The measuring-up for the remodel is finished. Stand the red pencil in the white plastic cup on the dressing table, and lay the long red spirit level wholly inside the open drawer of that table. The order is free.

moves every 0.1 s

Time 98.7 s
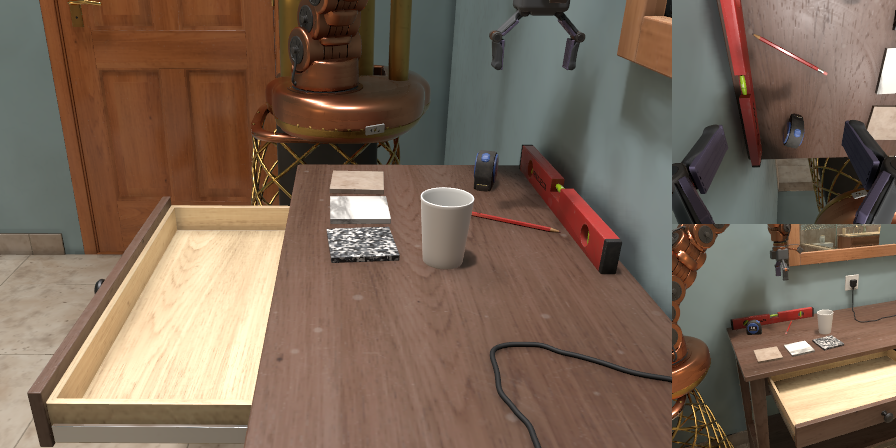C524 R571545497500600500400500501096e541469546

R500500500500500500460
R502503501500500499460
R504508503499500498460
R509517507498500495460
R513528512497500493460
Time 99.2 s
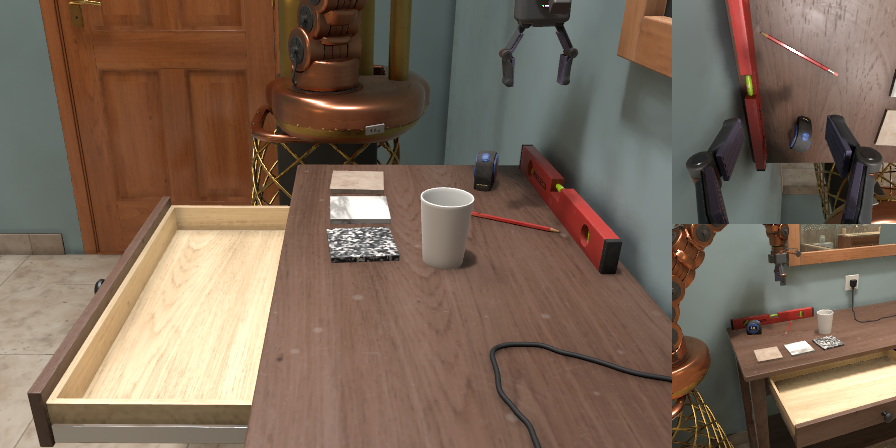C524 R574551499505600498400505501068e541469547

R517535513496500491464
R519538514496501490500
R519540513496501491500
R518540512496501492500
R515536509496500493500
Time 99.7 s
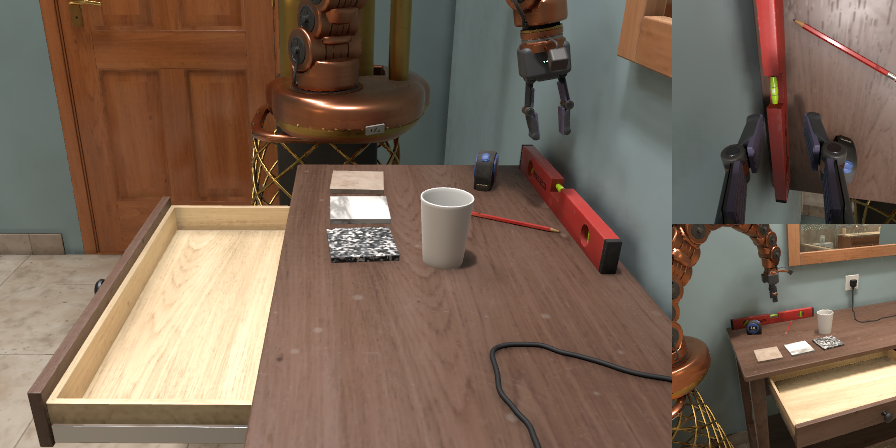C524 R584573505520598491402520501036e542475550

R511531506497500495500
R508522502
R504515501500500498500
R502508500
hold
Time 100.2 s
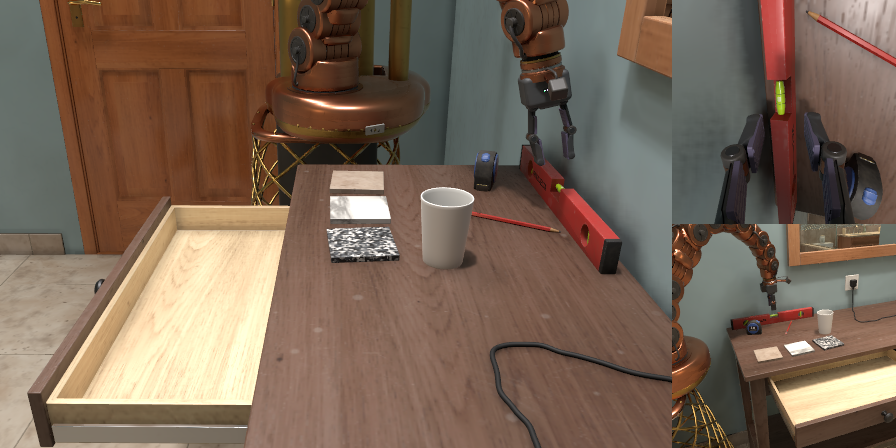C524 R587582506524597490403524501036e544481549

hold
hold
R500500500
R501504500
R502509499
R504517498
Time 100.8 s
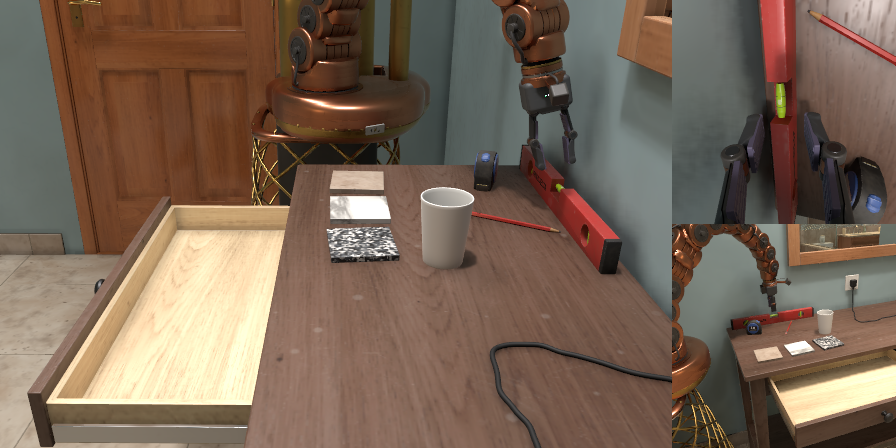C524 R588584506524597490403524501036e545483548

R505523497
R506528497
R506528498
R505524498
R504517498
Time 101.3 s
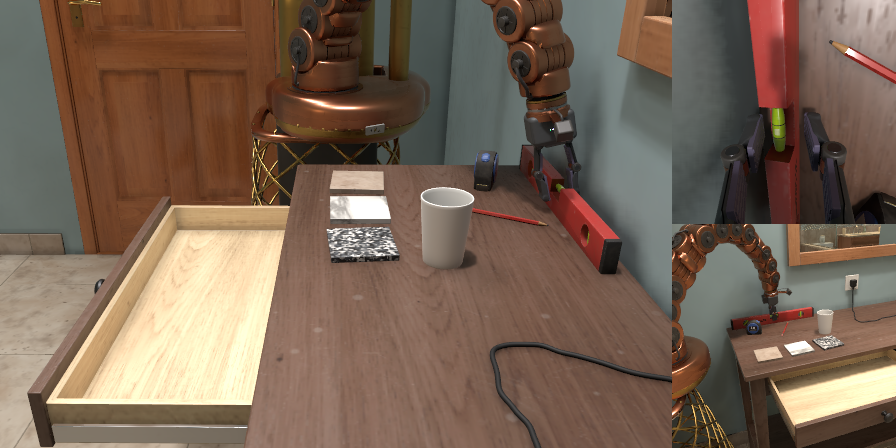C524 R591598505524597490403524501036e550493544

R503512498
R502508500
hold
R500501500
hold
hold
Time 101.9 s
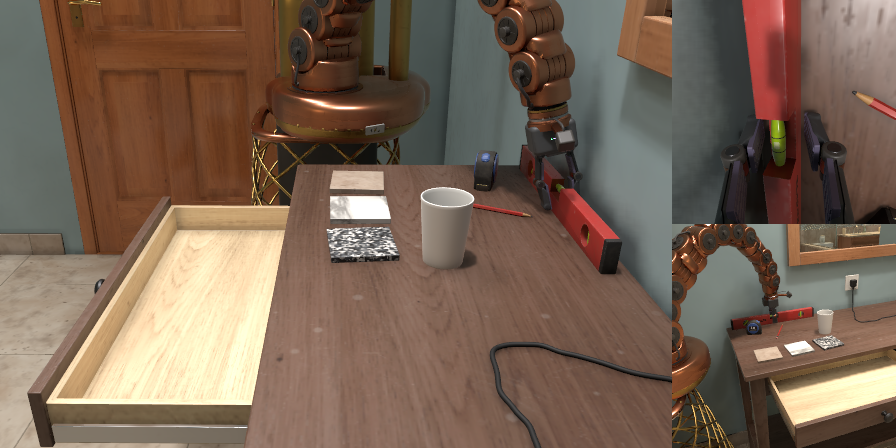C524 R592601504524597490403524501036e551496543

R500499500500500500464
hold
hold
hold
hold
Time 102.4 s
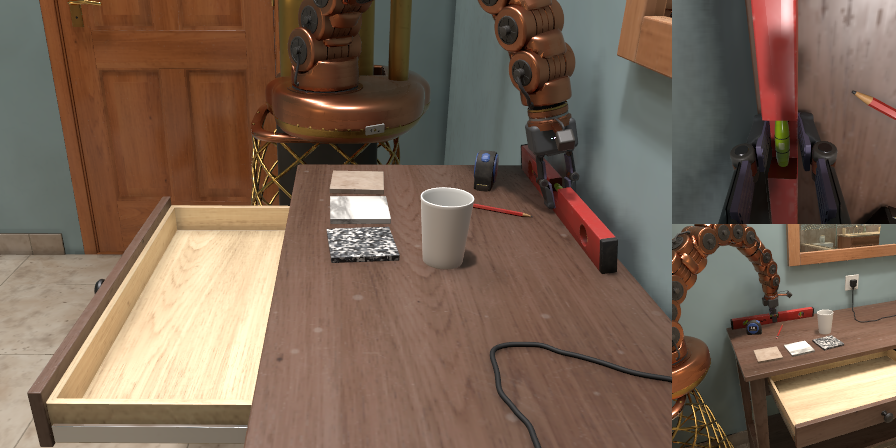C524 R592601504524597490403524501022e551496543

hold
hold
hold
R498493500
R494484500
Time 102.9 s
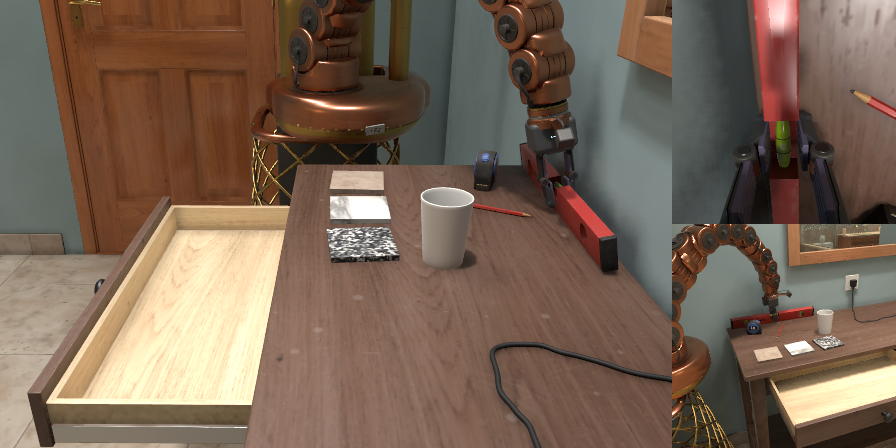C524 R592599504524597490403524501022e551495543

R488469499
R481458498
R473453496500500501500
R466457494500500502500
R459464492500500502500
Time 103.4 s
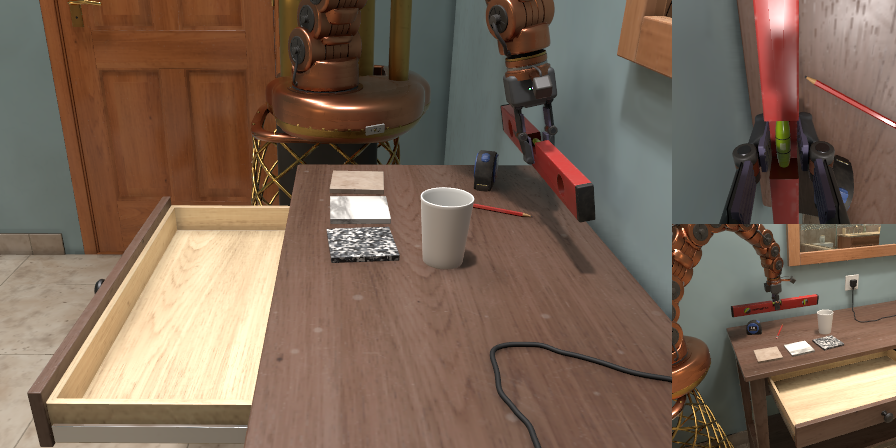C524 R578578503523597490403523501022e539480547

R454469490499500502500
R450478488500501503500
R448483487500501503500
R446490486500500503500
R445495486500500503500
